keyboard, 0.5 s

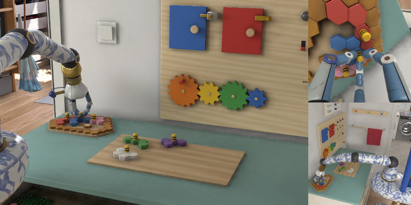R -292 598 1827, 7 95 30, 21 -31 93, 15, tips 0 -14 146, 14 8 146, -14 8 147. Base. Camera 641, 0 29 96, 100 0 0

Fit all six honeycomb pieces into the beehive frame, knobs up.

> d11 r54 s6 i1 e2 z13 thumb 0 -6 1 index 5 2 1 middle -5 4 0
